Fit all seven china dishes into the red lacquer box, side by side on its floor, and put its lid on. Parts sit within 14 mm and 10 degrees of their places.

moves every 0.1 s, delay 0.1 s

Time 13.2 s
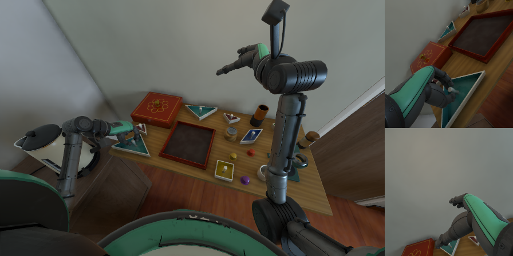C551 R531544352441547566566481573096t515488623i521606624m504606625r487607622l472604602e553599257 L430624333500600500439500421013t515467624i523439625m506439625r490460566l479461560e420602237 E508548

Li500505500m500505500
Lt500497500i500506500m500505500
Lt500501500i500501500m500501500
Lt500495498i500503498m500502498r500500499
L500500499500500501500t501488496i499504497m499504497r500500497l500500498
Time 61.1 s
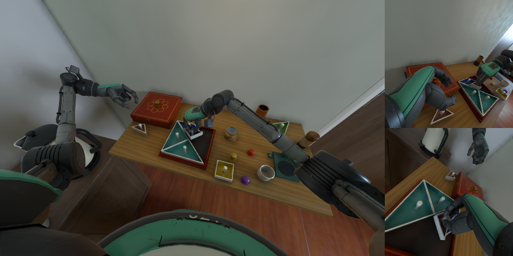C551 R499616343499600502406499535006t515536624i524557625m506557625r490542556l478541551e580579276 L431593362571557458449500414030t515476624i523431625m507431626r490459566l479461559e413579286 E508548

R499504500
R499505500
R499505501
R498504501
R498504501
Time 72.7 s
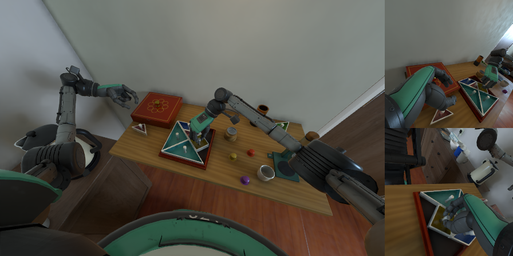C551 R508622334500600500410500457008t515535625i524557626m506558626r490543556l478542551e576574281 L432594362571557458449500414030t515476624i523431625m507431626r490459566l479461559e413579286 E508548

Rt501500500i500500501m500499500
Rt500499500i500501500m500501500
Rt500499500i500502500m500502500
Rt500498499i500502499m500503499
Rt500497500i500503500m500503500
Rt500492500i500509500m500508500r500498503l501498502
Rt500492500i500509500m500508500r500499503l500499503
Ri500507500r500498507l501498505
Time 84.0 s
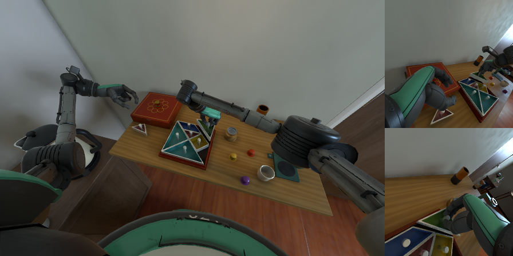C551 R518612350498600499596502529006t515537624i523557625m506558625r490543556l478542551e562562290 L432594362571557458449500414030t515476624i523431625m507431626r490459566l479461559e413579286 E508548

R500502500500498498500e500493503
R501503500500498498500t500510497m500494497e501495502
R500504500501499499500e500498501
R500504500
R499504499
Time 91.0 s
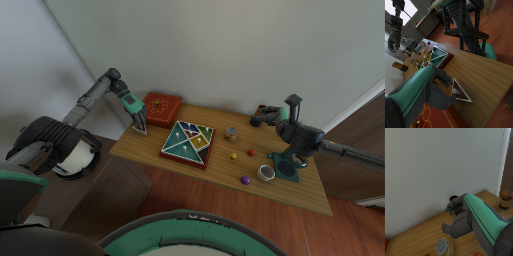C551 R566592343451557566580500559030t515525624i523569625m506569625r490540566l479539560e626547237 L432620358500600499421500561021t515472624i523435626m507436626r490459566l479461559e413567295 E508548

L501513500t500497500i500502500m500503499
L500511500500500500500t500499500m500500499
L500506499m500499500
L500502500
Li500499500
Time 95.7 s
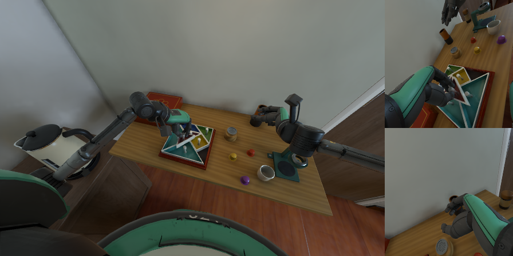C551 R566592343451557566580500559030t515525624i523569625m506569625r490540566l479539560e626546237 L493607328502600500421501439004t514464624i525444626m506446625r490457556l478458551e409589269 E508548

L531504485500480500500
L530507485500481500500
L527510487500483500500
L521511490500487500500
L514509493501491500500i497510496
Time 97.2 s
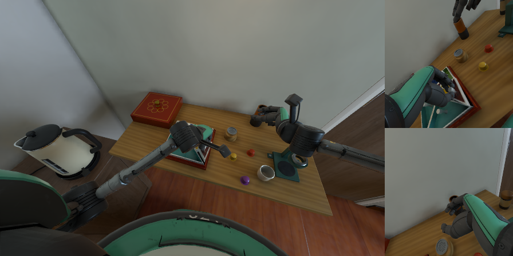C551 R566592343451557566580500559030t515525624i523569625m506569625r490540566l479539560e626546237 L511614319504600504460505409004t514465624i524444626m506446625r490457556l478458551e427600263 E508548

L500504500502495499500
L500505500501497499500t504489497
L500505500
L499505500
L498504500
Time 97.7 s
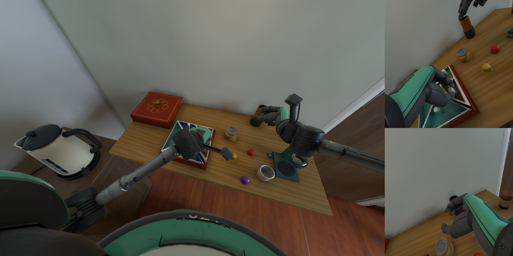C551 R566592343451557566580500559030t515525624i523569625m506569625r490540566l479539560e626546237 L511616319506600506465508407005t515465624i524444626m506446625r490457556l478458551e426600261 E508548

L497504500
L496503501
L497503501
L498503501
L499504500
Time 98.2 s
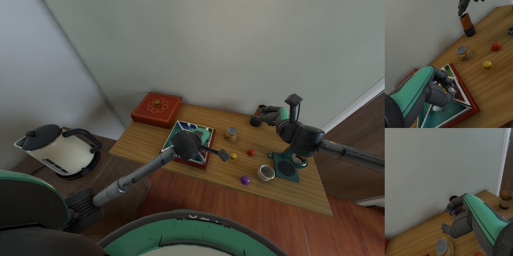C551 R566592343451557566580500559030t515525624i523569625m506569625r490540566l479539560e626546237 L510618320506600506465508407005t515465624i524444626m506447625r490457556l478458551e425600260 E508548

L500505500
L500505500
L500505500
L500505500
L500505499
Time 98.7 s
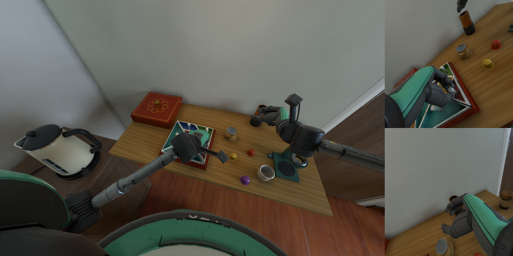C551 R566592343451557566580500559030t515525624i523569625m506569625r490540566l479539560e626546237 L510621320506600506465508407005t515465624i524444626m506446625r490457556l478458551e424600259 E508548

L500505499
L500505500
L500504500
hold
hold
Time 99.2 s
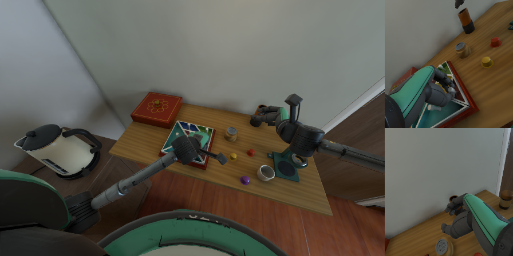C551 R566592343451557566580500559030t515525624i523569625m506569625r490540566l479539560e626546237 L510624320506600506465508407005t515465624i524444626m506446625r490457556l478458551e424600258 E508548

Lt502494498i499505498m500501499
Lt500501500i500501500m500500501
L500500500i500499500m500499500
Lt500502500i500498500m500498500
Lt500502500i499498500m500497500
Lt500503500i499497500m500496500
Lt500508500i500491499m500488500r500500503l500501503
Lt501508500i500490499m500488500r500501504
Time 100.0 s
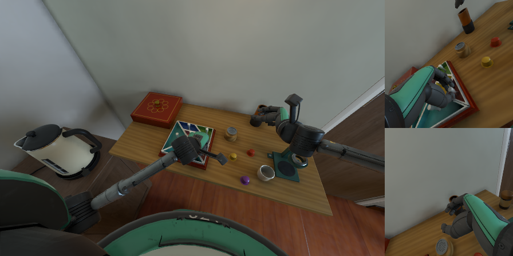C551 R566592343451557566580500559030t515525624i523569625m506569625r490540566l479539560e626546237 L510624320506600506465508407013t514469624i523440626m506442625r490457556l478458551e424600258 E508548

Lt501502500i500497499m500495500r500502507l501502506
Lt501504500i500495500m500495500
L500499500t500509500i500491500m501491500r500499503l500500503
Li500489500m501489500r500500502l500500502
Li500493500r500500502l500500502
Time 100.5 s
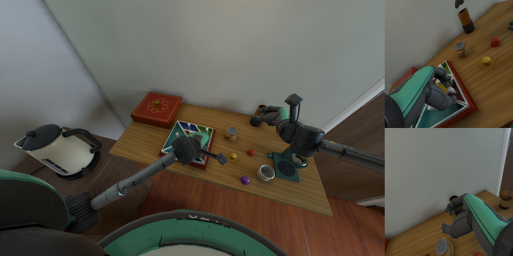C551 R566592343451557566580500559030t515525624i523569625m506569625r490540566l479539560e626546237 L510624320506600506465508407037t515479624i524427625m506428625r490458563l478460557e424600258 E508548

Lm500497500r500501502
hold
Lr500501501
L500497500
L499491501
L497486504
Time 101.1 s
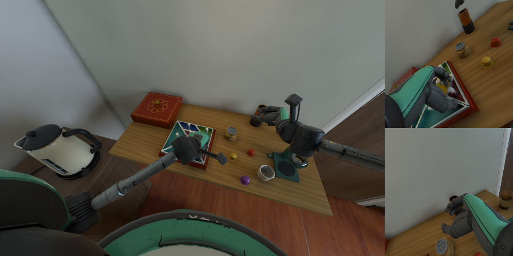C551 R566592343451557566580500559030t515525624i523569625m506569625r490540566l479539560e626546237 L510622320506600506465508407046t515484624i524423625m506423625r490460566l478460559e424600259 E508548

L492482509499502501500
L485483517499503501500
L478487527499505501500
L472491535499506501500
L468494540499507500500
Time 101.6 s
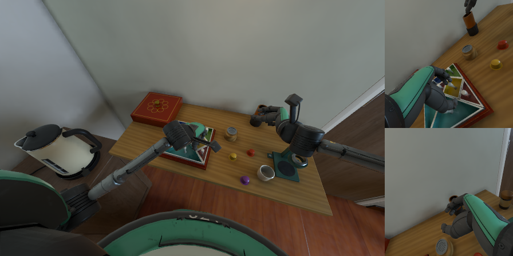C551 R566592343451557566580500559030t515525624i523569625m506569625r490540566l479539560e626546237 L502615329505600505459506409046t515484624i524423625m506423625r490460566l478460559e419596265 E508548

L466496541499508500500
L465497542499508501500
L465496542500507501500
L465496542500507501500
L466496542499508501500
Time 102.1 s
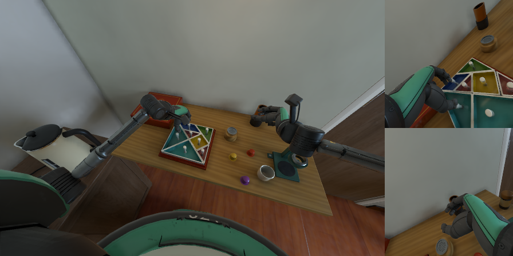C551 R566592343451557566580500559030t515525624i523569625m506569625r490540566l479539560e626546237 L483613353504600502446504416046t515484624i524423625m506423625r490460566l478460559e411588273 E508548

L466496542499508501500
L466496542500507501500
L465496542500507501500
L465496542500507501500
L466497541500508501500
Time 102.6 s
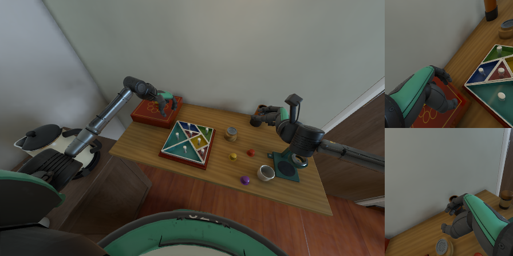C551 R566592343451557566580500559030t515525624i523569625m506569625r490540566l479539560e626546237 L466611373503600500436502423046t515484624i524423625m506423625r490460566l478460559e411579284 E508548

L468498540500508502500
L470499537500507502500
L475501531500505501500
L481503521500503501500
L489503512501502501500
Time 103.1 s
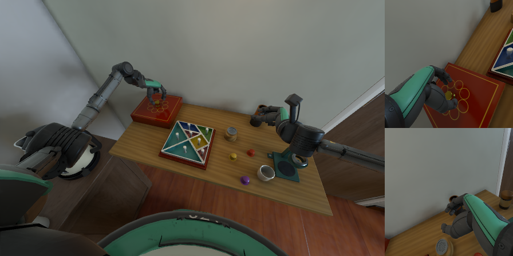C551 R566592343451557566580500559030t515525624i523569625m506569625r490540566l479539560e626546237 L451610391501600499427500432046t515484624i524423625m506423625r490460566l478460559e418569296 E508548

L494503506
hold
hold
hold
L499504500t500495500i500505500m500505500
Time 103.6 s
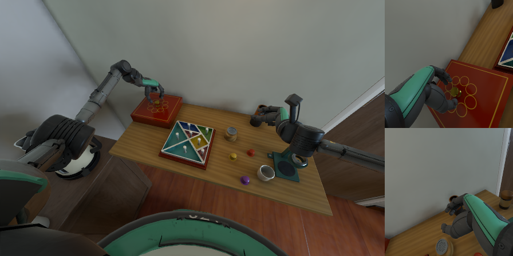C551 R566592343451557566580500559030t515525624i523569625m506569625r490540566l479539560e626546237 L449611394501600500426500433046t515484624i524423625m506423625r490460566l478460559e419568298 E508548

L498508500
L498512500t500499500i500501500m500501500
L499513501t501492499i500503500m500503499r500500499
L500510501t500499500i500501500m500501500r500499500
L500505500t500496500i500503500m500503500
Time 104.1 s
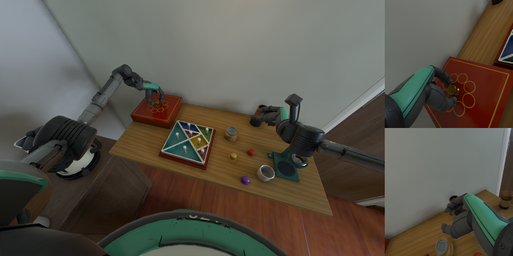C551 R566592343451557566580500559030t515525624i523569625m506569625r490540566l479539560e626546237 L448617394501600499426500433034t515477624i524428625m506428625r490460566l478460559e421569298 E508548

L500502500t500502500i500499500m500500501r500500501
Lt500502500i500499500
Li500499500m500499500
Lt500498500i500503500m500503499
Lt500496500i500505500m500506499
Lm500505500
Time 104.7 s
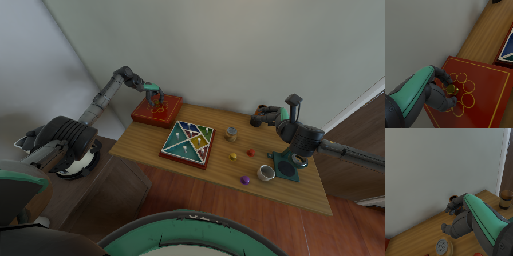C551 R566592343451557566580500559030t515525624i523569625m506569625r490540566l479539560e626546237 L448618394500600500426500433031t515476624i524430625m506431625r490460566l478460559e421569298 E508548

Lt500497500i500505500m500504500
Lt500497500i500505500m500504500
Li500502500m500504500
Lt500497501i500499500m500504501
Lt500501500m500504500
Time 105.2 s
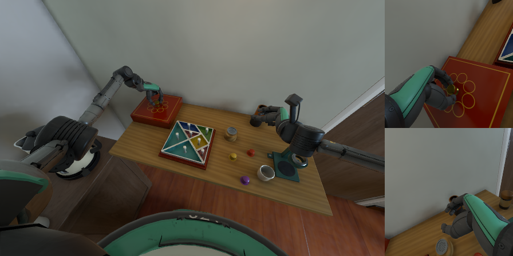C551 R566592343451557566580500559030t515525624i523569625m506569625r490540566l479539560e626546237 L448618394500600500426500433023t515473624i524434626m506436625r490460566l478460559e421569298 E508548

Lt500499500i500502500m500501500
Lt500491498i499506499m500504498r500500498l501500499
Lt501487497i499508498m500505497r500500497l501500497
Lt501486496i499507498m499506497r500500497
Lt501485495i499508497m499507497r500500497
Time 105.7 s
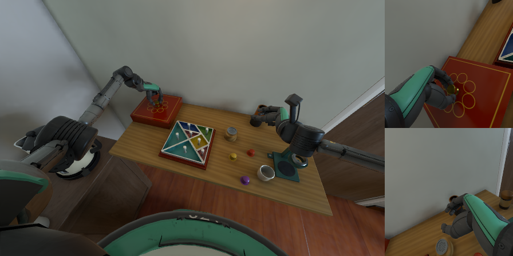C551 R566592343451557566580500559030t515525624i523569625m506569625r490540566l479539560e626546237 L448618394500600500426500433019t515471624i524435625m506439625r490460563l479460556e421569298 E508548

L500498500t502482494i499510497m499508497r500500497l500500498
L500497500m500507497r500500497l500500498
L500495500i499511497m500508497r500500497l500499498
L501494500t502479493i498513496m500509496r500500497l501499498
Lt502477492i498514496m500510496l500499498
Lt502474490i497515495m500511495r500499498l500499498
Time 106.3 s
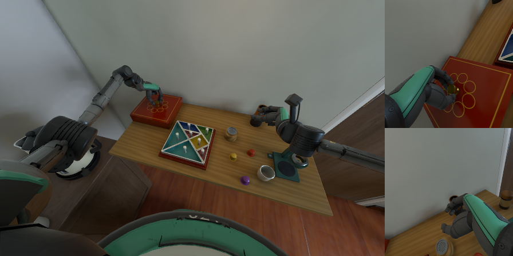C551 R566592343451557566580500559030t515525624i523569625m506569625r490540566l479539560e626546237 L448617394500600500426500433018t515471624i524435625m506440624r490460559l479459553e421569297 E508548

L500497499r500499498
Lt503473490i497516495l500499498
Lr500499499
hold
Lt502475491i498515495m499510496r499499499
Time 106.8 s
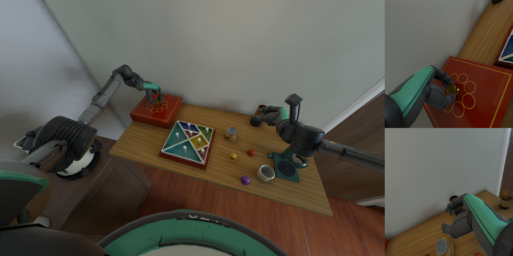C551 R566592343451557566580500559030t515525624i523569625m506569625r490540566l479539560e626546237 L448616394500600500426500433017t515470624i524436626m507440624r490459557l478458551e420569297 E508548

L500496499t502476491i498514495r499499499
L501490499t502477492m499509496r499498499
L503483497t502478493m500509497
L507476490t503478493m500508497r500499500
L513472483i497513496
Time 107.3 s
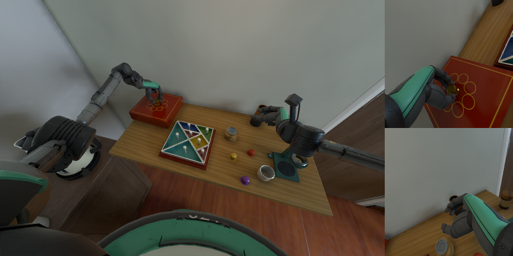C551 R566592343451557566580500559030t515525624i523569625m506569625r490540566l479539560e626546237 L449612393500600500426500433017t515470624i525436626m506440625r489457556l478458550e418569296 E508548

L520472474500501500500
L526474467
L531480462500501499500
L534485459
L534492457
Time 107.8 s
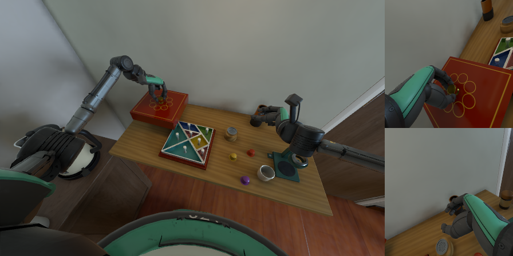C551 R566592343451557566580500559030t515525624i523569625m506569625r490540566l479539560e626546237 L462600378500600501425501433017t515470624i524435626m506440625r490457556l478458550e411575288 E508548

L535496456t502479493
L535498456499501499500
L536498456
L536499456500501499500
L535500457
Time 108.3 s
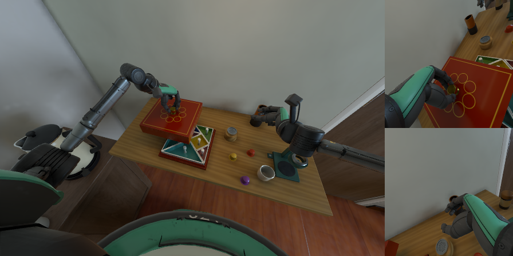C551 R566592343451557566580500559030t515525624i523569625m506569625r490540566l479539560e626546237 L480599355501600501425501434017t515470624i524435626m506440625r490457556l478458550e409581281 E508548

L531502462
L526504468499501500500
L518505477
L511506486
L506504493
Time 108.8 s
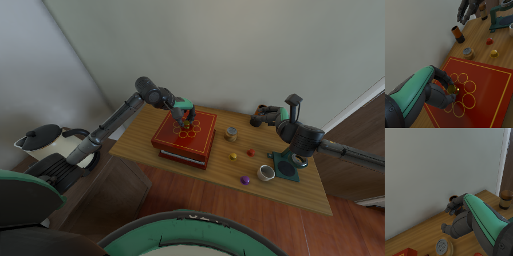C551 R566592343451557566580500559030t515525624i523569625m506569625r490540566l479539560e626546237 L494601338501600500424501435017t515470624i524435626m506440625r490457556l478458550e411585277 E508548

L502502498
hold
hold
hold
hold
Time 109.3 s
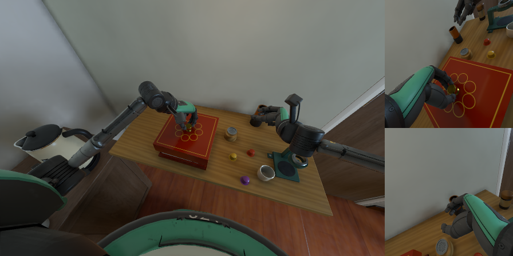C551 R566592343451557566580500559030t515525624i523569625m506569625r490540566l479539560e626546237 L495602337501600500424501435017t515470624i524435626m506440625r490457556l478458550e411585277 E508548

L500499501500500499500
L499500502
L499502502i498514495m500507497
L499503501501499500500
L500504501
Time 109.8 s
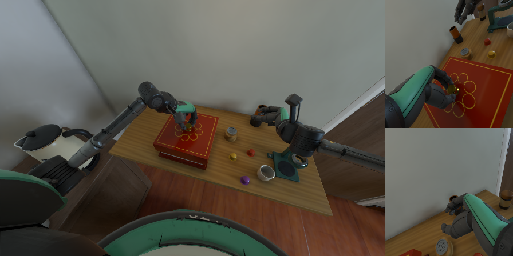C551 R566592343451557566580500559030t515525624i523569625m506569625r490540566l479539560e626546237 L494604338502600501424502435017t515470624i524436626m506440625r490457556l478458550e411586276 E508548

L500504500
L500504500
L500504499
L500504500
L500504500
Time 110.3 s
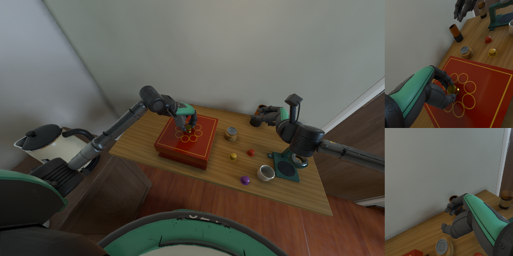C551 R566592343451557566580500559030t515525624i523569625m506569625r490540566l479539560e626546237 L494607339502600501425502434017t515470624i524436626m506440625r490457556l478458550e411586275 E508548

L500504499
L500505499
L500505500
L500504500
L500503500500500499500
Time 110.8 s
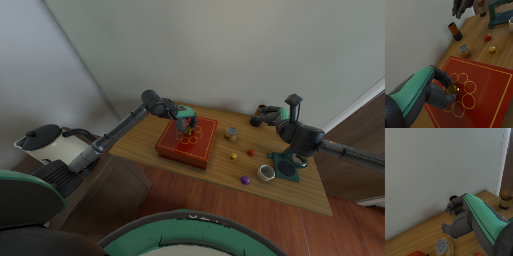C551 R566592343451557566580500559030t515525624i523569625m506569625r490540566l479539560e626546237 L494610339502600501425502434017t515470624i524436626m506440625r490457556l478458550e411587274 E508548

L500503499
L500504499
L500504500
L500504500
L500504500
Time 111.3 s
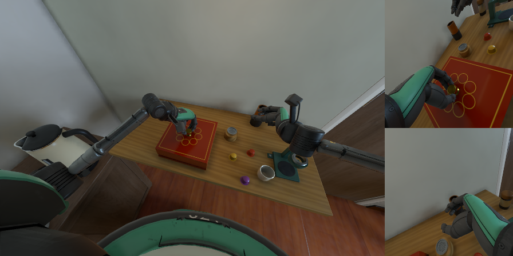C551 R566592343451557566580500559030t515525624i523569625m506569625r490540566l479539560e626546237 L494612339503600501425503434017t515470624i524436626m506440625r490457556l478458550e411588273 E508548

L500505499
L500504500
L500502500
Lt501479493i497514495m500506498
hold
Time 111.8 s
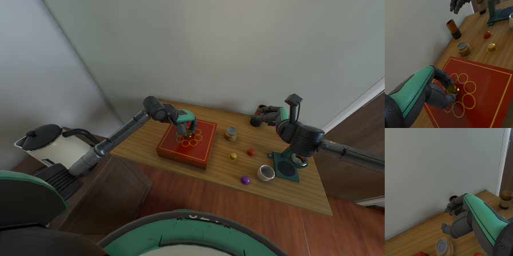C551 R566592343451557566580500559030t515525624i523569625m506569625r490540566l479539560e626546237 L494614338503600501425503434017t515470624i523435626m506440625r490457556l478458550e411588273 E508548

hold
L500499500
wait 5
Lt501488497i499508498m500504499
Lt500499500i500501500m500501500
Lt500501500i500499500m500499500
Lt500501500i500498500m500498500
Lt500501500i500498500m500497500
Lt500502500i500497500m500497500
Lt500507500i500493500m500490500r500501502l500501501
Lt500504500i500496500m500493500r500500504l501502505
Lt500504500i500497500m500494500r500501504l500502504
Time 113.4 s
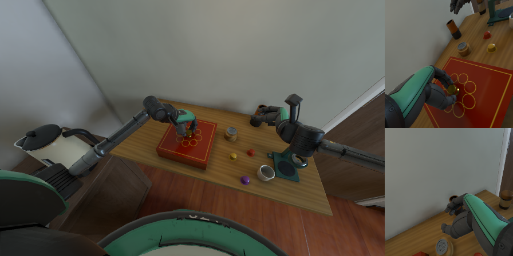C551 R566592343451557566580500559030t515525624i523569625m506569625r490540566l479539560e626546237 L494614339503600501425503434031t515477625i524429626m506432626r490457557l478459551e411588273 E508548

L500499500t500506500i500494500m500493500r500503504l501502506
Lt500508500i500492500m500491500r500502504
Li500494500r500501504l501500504
Lr500499503l500500502
Lr500500502
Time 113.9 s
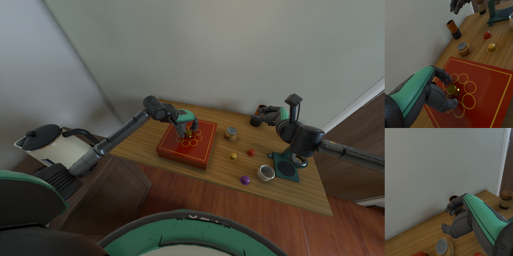C551 R566592343451557566580500559030t515525624i523569625m506569625r490540566l479539560e626546237 L494614339503600501425503434050t515485625i524421626m506421626r490459565l479461559e411588273 E508548

Lr500500502
hold
L499495500
L499490500
L496484501498499499500
L492481501496499497500
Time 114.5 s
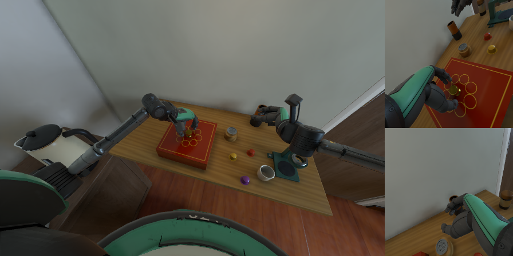C551 R566592343451557566580500559030t515525624i523569625m506569625r490540566l479539560e626546237 L494610339503600500425502434050t515486625i524421626m506421626r490459566l478461559e410587274 E508548

L485482502494498495500
L478485504492496493500
L473489505489495490500
L470491506488495488500
L469492506488495488500
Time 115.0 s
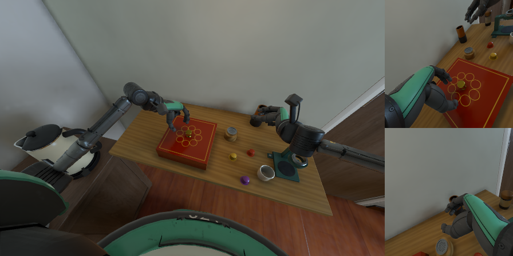C551 R566592343451557566580500559030t515525624i523569625m506569625r490540566l479539560e626546237 L483603340519597485430503429050t515486625i524421626m506421626r490459566l478461559e404584271 E508548

L468493505488495488500
L469493505488495488500
L469494506488495488500
L469494505488494487500
L468494505489494487500
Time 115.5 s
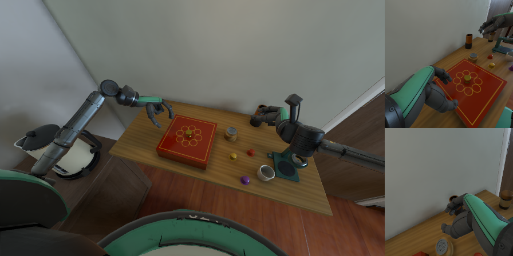C551 R566592343451557566580500559030t515525624i523569625m506569625r490540566l479539560e626546237 L467599342542585468438502422050t515486625i524421626m506421626r490459566l478461559e398582266 E508548

L468494505489495487500
L469494505490495487500
L471494504490495487500
L472494504491495487500
L477495503493496489500
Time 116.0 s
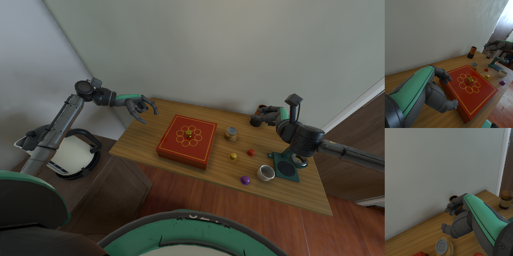C551 R566592343451557566580500559030t515525624i523569625m506569625r490540566l479539560e626546237 L452595344564565460446501416050t515486625i524421626m506421626r490459566l478461559e397582263 E508548

L482497502494497492500
L489498501496499496500
L495499501498499498500
hold
L500500500
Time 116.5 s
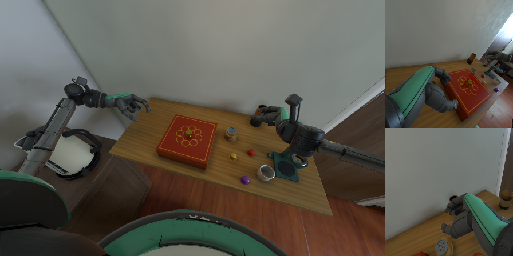C551 R566592343451557566580500559030t515525624i523569625m506569625r490540566l479539560e626546237 L447594345571557458449500414050t515486625i524421626m506421626r490459566l478461559e397583263 E508548

hold
hold
hold
hold
hold
